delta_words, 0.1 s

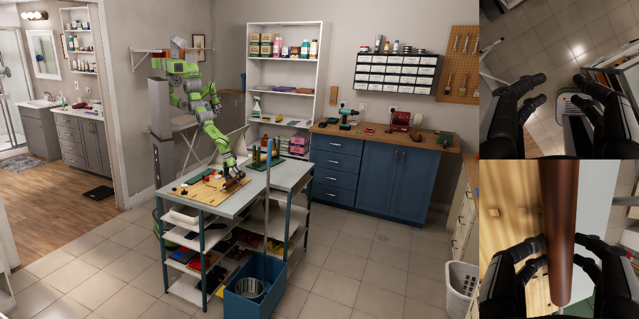R -27 832 1841, 30 94 -17, 82 -34 -46, 36, tips 19 -24 146, 18 27 146, -18 27 146, -18 -25 146. L -198 630 2908, 22 97 13, 51 0 -86, 38, tips 18 27 147, 18 -27 147, -18 -28 147, -18 27 147. Base. Camera 896, 0 35 94, 100 -1 0

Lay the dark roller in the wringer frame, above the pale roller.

R right 19 up 31 away 21 tipaway 0 close 15t500532484i500454475m500454474r500544476 L left 1 away 1 tipaway 0 close 1t500500500i500501500m500500500r500500500 B500500500
